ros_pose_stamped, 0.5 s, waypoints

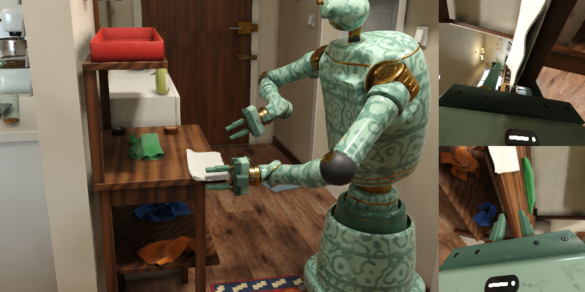R 490 -206 826, 91 2 -41, 41 -1 91, 28. L 626 114 779, 100 0 0, 0 -1 -100, 46. Base. Camera 848 1419 1324, -18 -93 -31, -98 19 0
right_pose: {position: {x: 0.4899, y: -0.2057, z: 0.8264}, orientation: {x: 0.592, y: 0.593, z: 0.391, w: 0.379}}
right_gripper: {position: 0.0284}
left_pose: {position: {x: 0.6261, y: 0.1144, z: 0.7795}, orientation: {x: -0.501, y: 0.500, z: -0.502, w: 0.497}}
left_gripper: {position: 0.0457}
base: {forward: 0.0000, left: 0.0000, turn_left: 0.000}

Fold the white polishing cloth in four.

right_pose: {position: {x: 0.4899, y: -0.2057, z: 0.8266}, orientation: {x: 0.592, y: 0.593, z: 0.391, w: 0.379}}
left_pose: {position: {x: 0.6256, y: 0.1144, z: 0.7796}, orientation: {x: -0.500, y: 0.497, z: -0.504, w: 0.499}}
left_gripper: {position: 0.0287}
base: {forward: 0.0000, left: -0.0001, turn_left: 0.000}
